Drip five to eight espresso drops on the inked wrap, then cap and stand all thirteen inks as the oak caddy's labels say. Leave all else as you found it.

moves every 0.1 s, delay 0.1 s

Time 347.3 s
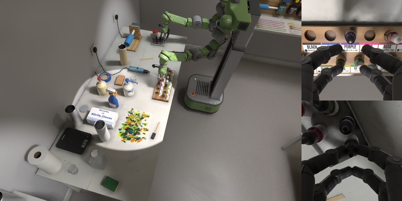C555 R547813684500600500562500578011t518486646i518513646m482505642r482495642e623763680 L533799528497600503526497597028t519522647i518478646m482478646r482522646e601758558

Rr500519490
Ri500472486r500518490
R501496500t500518492i500473487m500483491r500517491 L501499507
R501492501i500474488m500484492r500516492 L501499515500501500500
R502485503t500516492i500475488m500485492r500515492 L501499529500504500500
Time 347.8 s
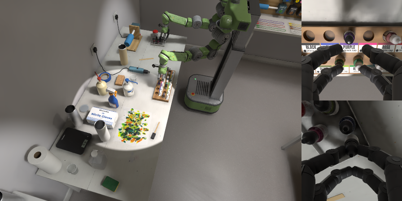C555 R547813684500600500562500578011t518487646i518513646m482505642r482495643e623763680 L532799530497600503526497597028t519522647i518478646m482478646r482522646e601758558

R504478507t501516493i500476489m500486493r500514493 L502499541500506500500
R506475516t501515493i500477489m500487493r500513493 L502499552499506500500
R508478526i500478490m500488494r500512494 L502499556499507500500
R510489535t500514494 L501500558500507500500
R512502539 L501500558500507500500
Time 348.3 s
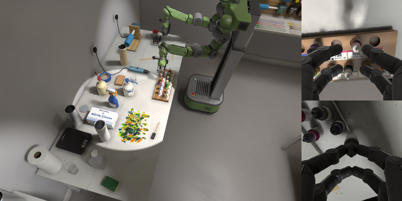C555 R549802692499600500562501578011t519486646i518514646m482505643r482495643e624757683 L533799553497600502536499593028t519522647i518478646m482478646r482522646e606759569

R512513537m500489495e503502509 L501500558500507500500e503503523
R509517531 L501500557500508500500e501503522
R507516521t500514494i500480491r500511495 L501500557500508500500e499501521
R505510512t500513494m500489495 L501500557500507499500e498499521
R502503505m500490495r500510495 L501500557501507499500
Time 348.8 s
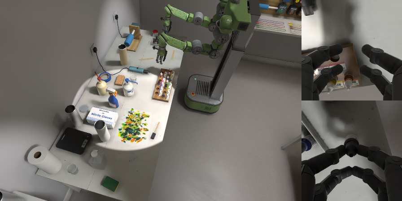C555 R553809707500600500562500578011t519486646i518514646m482506643r482494643e628759689 L533799584498600501548500587028t519522647i518478646m482478646r482522646e608760581

Re499506500 L501500557501507500500
L501500557500508500500
L501500557500508500500
L501500557500507500500
L501500558500507500500
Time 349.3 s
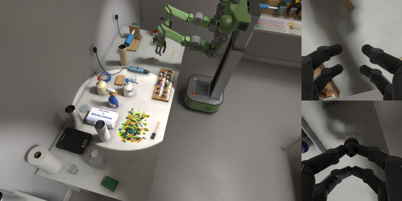C555 R553810708500600500562500578011t519486646i518514646m482506643r482494643e628760690 L533800614499600501560500580028t519522647i518478646m482478646r482522646e606758593

L501500557500507500500
Ri501481491 L501500557501507500500
L501500557501508501500
L501499557500508501500
L501500557500507500500
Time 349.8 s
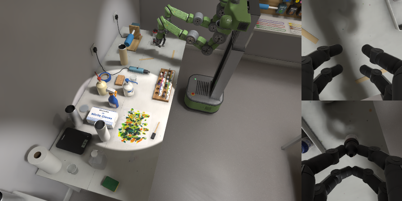C555 R553810708500600500562500578011t519486646i518514646m482506643r482494643e628760690 L533800644499600500570500571028t519522647i518478646m482478646r482522646e601754608

L501500556501507500500
L501500552501507501500
L500499545501506501500
Ri501481491 L500499532501504501500
Ri501481491 L500499518501503500500
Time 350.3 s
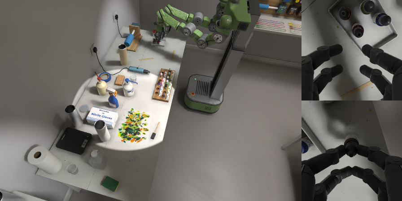C555 R553810708500600500562500578011t519486646i518514646m482506643r482494643e628760690 L533801672500600499578500563028t519522647i518478646m482478646r482522646e595747624

Ri501481492 L500499507
R501499499i501481492
Ri501481492
Ri501481491
Ri501481491
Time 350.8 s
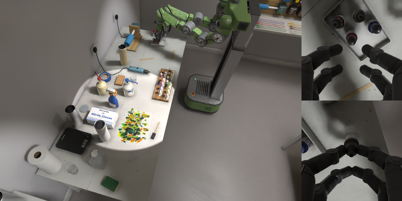C555 R553810708500600500562500578011t519486646i518514646m482506643r482494643e628760690 L533801675500600500579500561028t519522647i518478646m482478646r482522646e594745628

Ri502481491 Le499510500
Ri502481491 Le499510500
R501499498i502481492
Ri502481492
R501499498i502481492
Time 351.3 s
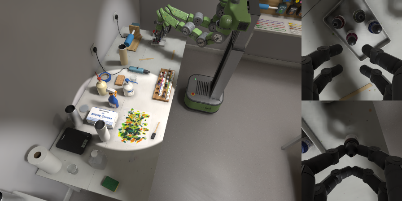C555 R553810708500600500562500578011t519486646i518514646m482506643r482494643e628760690 L533801675500600500579500561028t519522647i518478646m482478646r482522646e594747628

Ri502481491
Ri502481491
Ri502481492 L502501499
Ri502481492 L502504498
Ri502481492 L502509498500500501500
Ri502481491 L501515498
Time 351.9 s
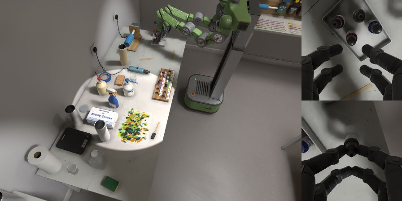C555 R553810708500600500562500578011t519486646i518514646m482506643r482494643e628760690 L533802675500600500579500561028t519522647i518478646m482478646r482522646e594747628

Ri502481492 L502519498
Ri502481492 L501520498
Ri502481492 L502518498
Ri502481492 L501513498
Ri502481492 L501507499t500495500i500504500m500504500r500496500
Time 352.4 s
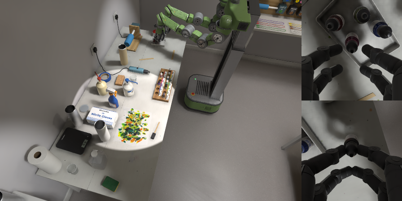C555 R553810708500600500562500578012t519486646i518514646m482506643r482494643e628760690 L533812674500600500579500561028t519522647i518478646m482478646r482522646e594753627

Ri502481492 L501504499i500509500
Ri502481492 Lt500495500i500504500m500505500r500496500
Ri503481492 Lt500495500i500505500m500505500r500496500
Ri503481492 Lt500495500i500504500m500505500r500496500
Ri503481492 Lt500499500i500500501m500505500r500496500
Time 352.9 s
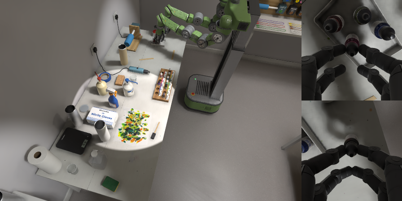C555 R553810708500600500562500578012t519486646i518514646m482506643r482494643e628760690 L533813674499600500579500561016t519516647i518484647m482484646r482517646e595754627

Ri503481492 Lt500496498i500506497m500505498r500496498
Ri503481492 Lt500485493i500522489m500519491r500481491
Ri503481492r500510496 Lt500476488i500533481m500529483r500471483
Ri503481492 Li500531484m500523487r500476487
Ri503481492 Lt499479490i500528486m500518490r500482491
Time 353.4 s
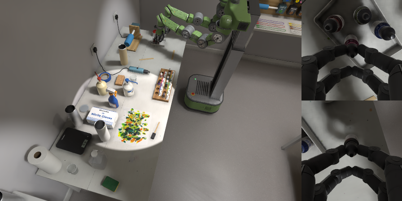C555 R553810708500600500562500578012t519486646i518514646m482506643r482494643e628760690 L533813674499600500579500561010t519513646i518487645m482495642r482506642e595754627

Rt499512495i503481492m500491496 Lt499486494i500518492m500509496r500491496
Ri503482492r500509495 Lt500493497i500510497m500501500r500499500
Ri503482492 L501499498m500501500r500499500
Ri503482493m500491496 L501499497m500501500r500499500
Ri503482493r500508496
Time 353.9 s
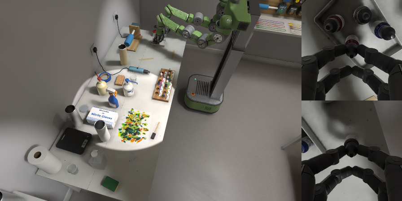C555 R553810708500600500562500578012t518486646i518514646m482506643r482494643e628760690 L533813674499600500579500561012t519514646i518485646m482494643r482507643e595754627

Ri503482493
Ri503482492 Lt500493498i500511496
Ri503483492m500492496
Rt501511495i503483492e498499500 L502496499m500501499e498501502
Ri503483492 L501491499t499494498i500509497m500500499r500500501e499498501
